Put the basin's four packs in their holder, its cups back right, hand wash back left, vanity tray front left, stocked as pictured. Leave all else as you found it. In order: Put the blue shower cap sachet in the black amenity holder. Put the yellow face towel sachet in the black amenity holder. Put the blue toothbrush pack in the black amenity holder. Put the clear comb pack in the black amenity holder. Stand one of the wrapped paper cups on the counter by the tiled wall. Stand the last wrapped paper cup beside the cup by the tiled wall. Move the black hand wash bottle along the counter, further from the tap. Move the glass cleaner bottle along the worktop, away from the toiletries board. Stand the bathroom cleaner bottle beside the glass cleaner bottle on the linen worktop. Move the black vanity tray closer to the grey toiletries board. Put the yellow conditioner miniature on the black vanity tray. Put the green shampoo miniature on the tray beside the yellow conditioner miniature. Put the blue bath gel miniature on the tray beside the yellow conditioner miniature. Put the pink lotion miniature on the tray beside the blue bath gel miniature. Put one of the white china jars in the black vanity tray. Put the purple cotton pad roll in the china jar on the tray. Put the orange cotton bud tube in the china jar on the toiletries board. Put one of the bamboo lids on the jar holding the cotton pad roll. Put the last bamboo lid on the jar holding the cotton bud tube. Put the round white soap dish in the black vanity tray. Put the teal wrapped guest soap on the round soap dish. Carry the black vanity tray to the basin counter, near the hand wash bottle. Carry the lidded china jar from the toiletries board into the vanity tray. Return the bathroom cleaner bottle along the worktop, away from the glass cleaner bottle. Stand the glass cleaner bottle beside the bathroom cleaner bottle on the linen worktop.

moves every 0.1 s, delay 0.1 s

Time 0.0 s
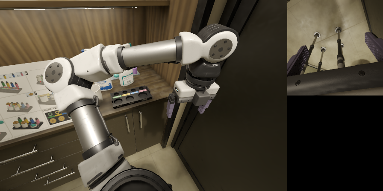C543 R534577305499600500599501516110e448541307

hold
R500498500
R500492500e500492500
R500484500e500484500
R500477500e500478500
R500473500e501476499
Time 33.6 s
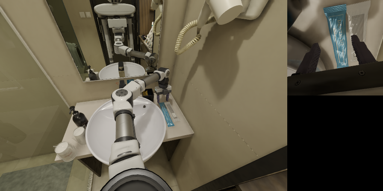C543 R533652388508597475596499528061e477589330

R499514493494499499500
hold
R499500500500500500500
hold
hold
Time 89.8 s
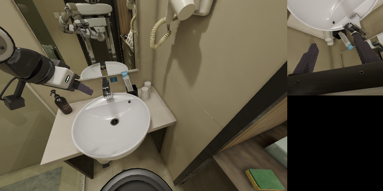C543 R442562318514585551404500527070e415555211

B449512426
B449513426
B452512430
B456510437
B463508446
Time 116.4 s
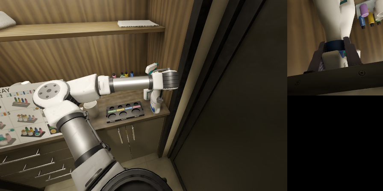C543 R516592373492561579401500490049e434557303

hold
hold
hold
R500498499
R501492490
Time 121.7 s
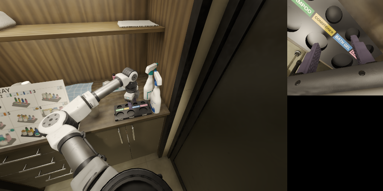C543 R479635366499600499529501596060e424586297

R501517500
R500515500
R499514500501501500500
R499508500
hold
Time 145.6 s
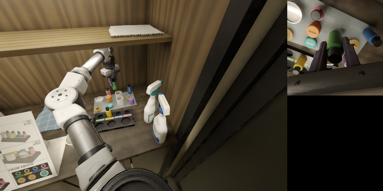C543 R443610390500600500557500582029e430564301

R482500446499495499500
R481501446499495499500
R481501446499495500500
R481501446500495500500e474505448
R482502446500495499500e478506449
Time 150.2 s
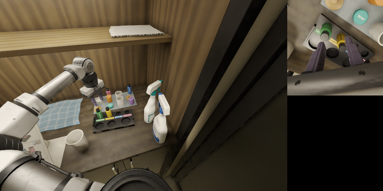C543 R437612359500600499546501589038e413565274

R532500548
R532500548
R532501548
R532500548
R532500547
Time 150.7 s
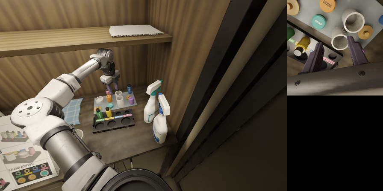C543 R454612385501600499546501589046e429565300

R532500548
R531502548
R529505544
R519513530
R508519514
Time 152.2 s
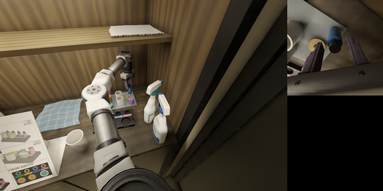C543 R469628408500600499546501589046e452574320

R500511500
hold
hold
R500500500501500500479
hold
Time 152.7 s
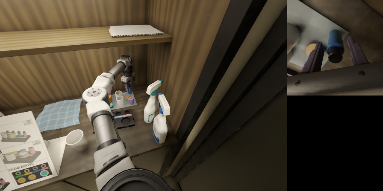C543 R469632408500600500546500589046e451575320

hold
hold
hold
hold
hold
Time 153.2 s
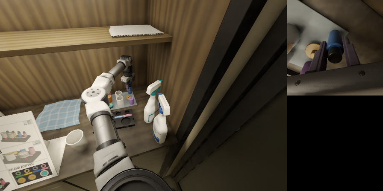C543 R469632408500600500546500589029e451575320

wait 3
R500488496
R498475492
R496463485
R495459478
R492464469
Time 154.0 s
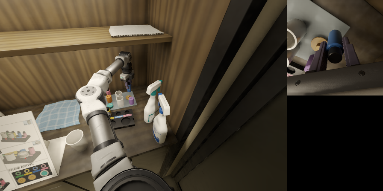C543 R468621404500600501546499589029e445568315

R490475460499500500500
R488488453
R488495450
R488500449
R488501449e468504461
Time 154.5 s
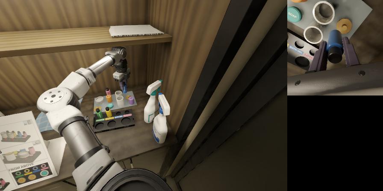C543 R462612379499600501546500589029e426563297

R488506450e471507461
R489513452e474507460
R490525459e478512464
R492533467
R495532479
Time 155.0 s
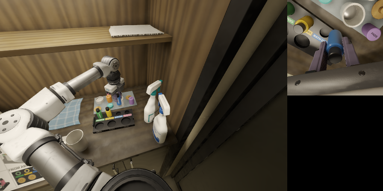C543 R457621356500600500545500589029e414569278

R497524487
R499513494
hold
hold
hold
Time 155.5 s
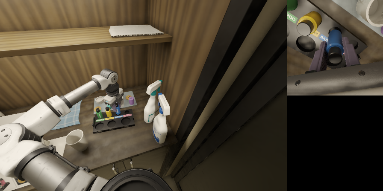C543 R456627353500600500546500589029e412572275

R500501501
R499503501
R499505500
R499505500
R500505500
R500506500
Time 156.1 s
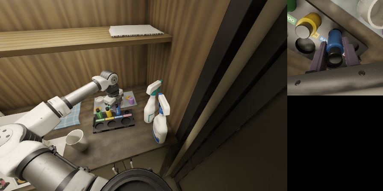C543 R456629353500600500545500589029e412573275

R500506500
R500505500
R500504500
R500505500
R500504500
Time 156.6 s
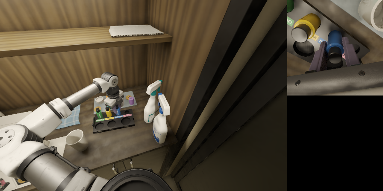C543 R456633353500600500545500589029e412574275

R500502500
hold
hold
R500501500500500500510
R500501500500500500509
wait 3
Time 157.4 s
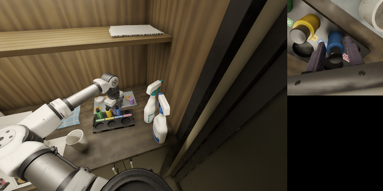C543 R456633353500600500546500589038e412575275

hold
R500492500
R500479500
R499465501
R498454503
R492459514
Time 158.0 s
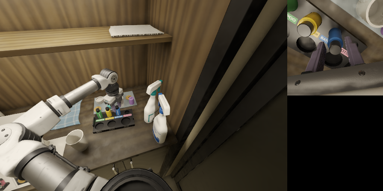C543 R456623353500600500545500589038e413568275

R482477532
R475494545500500500508
R472500548
R472501548500500500500
R472501549
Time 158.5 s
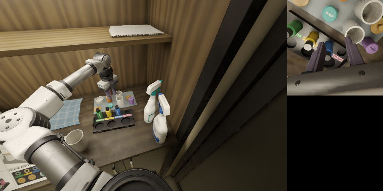C543 R445614372500600500546500589038e420566288

R472501549
R472501548
R476505540
R484513526
R491515513
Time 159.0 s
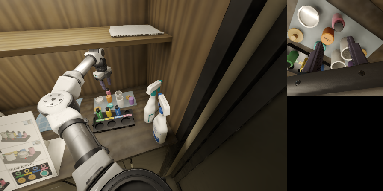C543 R431615394501600499545500589046e434568306

R496509505
hold
hold
hold
hold
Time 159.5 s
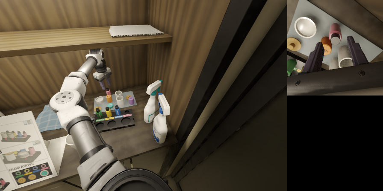C543 R430618396500600500546500589046e435569307

hold
R500500501
hold
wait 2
R501509499
R501519499
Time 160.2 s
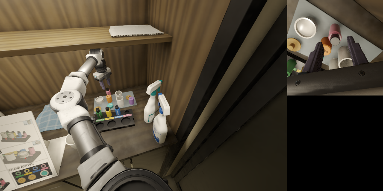C543 R430618397500600500545500589046e435570307

R500525500
R500525500
R500523500
R500519500
R500511500
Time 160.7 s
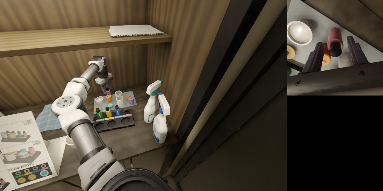C543 R430631396500600500545500589046e433576307

hold
R500500500
R500499500500500500479
hold
hold
hold
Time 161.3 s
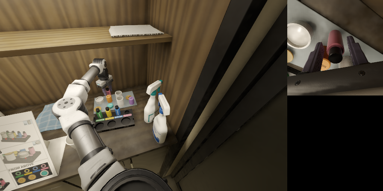C543 R430632396500600500545500589041e433576306

hold
hold
hold
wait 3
R500487501
R501472500
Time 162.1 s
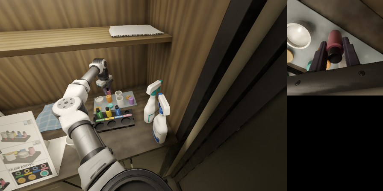C543 R430629396500600500545500589029e433575306

R506459495
R512455488
R522465476500503500500
R531480466500505500500
R537493461500506500500
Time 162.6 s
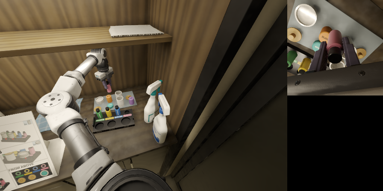C543 R439613388500600501549500587029e428566299

R539498460499505499500
R540500460499505499500
R539501459499505499500e487503482
R539503459499505499500e488503482
R537507461499505499500e491503486
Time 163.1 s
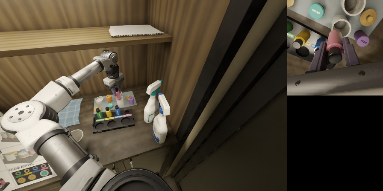C543 R459612367500600500557500582029e419565287

R532520468500504499500
R524534476500503499500
R513536487
R505529495
R502516499
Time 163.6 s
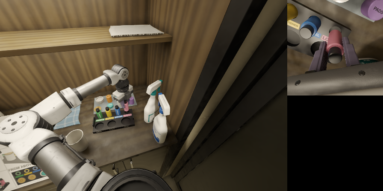C543 R470626356500600500560500580029e416571284

hold
R500500500
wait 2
R500502501
R499504501
R499505500
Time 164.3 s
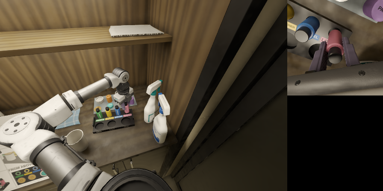C543 R469628356500600500560500580029e416572284

R499505500
R500505500
R500505500
R500505500
R500505500
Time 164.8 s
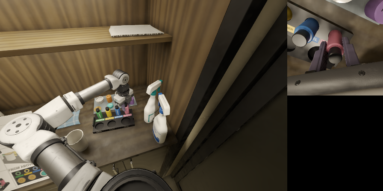C543 R469631356500600500560500580029e416574284

R500505500
R500505500
hold
R500500500
hold
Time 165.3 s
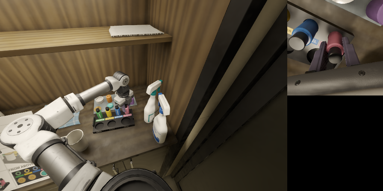C543 R469632356500600500560500580029e416574284

hold
hold
hold
hold
R500500500500500500510
R500500500500500500509
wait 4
R500499500
R500490500
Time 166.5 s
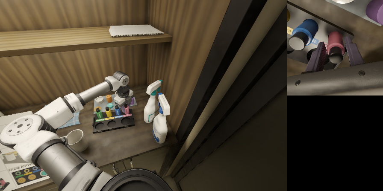C543 R469632356500600500560500580038e416574284

R500478500
R498466503500501501500
R494461509500502500500
R486471522500505500500
R478487533500509500520
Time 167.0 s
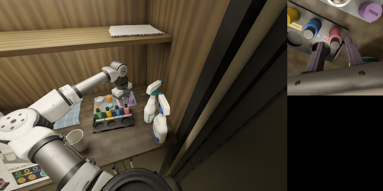C543 R465617363500600500564500577038e418567285

R475500538499511501500
R476506536500510501500
R483512525500507501500
R491517512
R497514504
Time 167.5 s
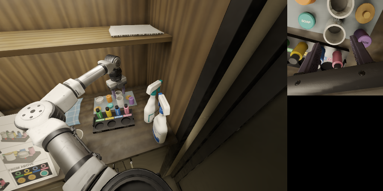C543 R456621375500600499573501568058e422569293

hold
hold
hold
hold
hold
R499508500
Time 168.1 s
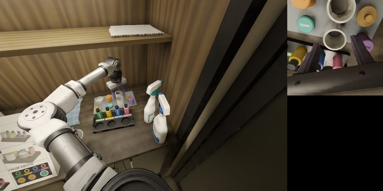C543 R456622375499600500573501568058e422570293

R499516500501500499500
R499520500
R499517501
R500510500
hold
